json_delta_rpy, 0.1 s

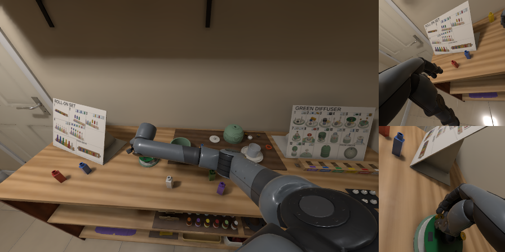R 659 9 61, -1 0 -100, 92 40 -1, 9, tips 16 33 123, 25 60 124, 6 58 124, -13 41 57. L 427 428 292, -1 1 -100, -100 0 1, 96, tips 17 13 122, 29 -106 123, 6 -107 125, -18 -107 121. Base. Head -25 38. Camera 128 -37 612, 71 -33 -62, -43 -90 0

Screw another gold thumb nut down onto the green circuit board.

{"right": {"position": {"x": 0.9, "y": -0.4, "z": -0.1}, "rotation": {"roll": -0.4, "pitch": 0.0, "yaw": -11.3}, "grip": 0.00}}
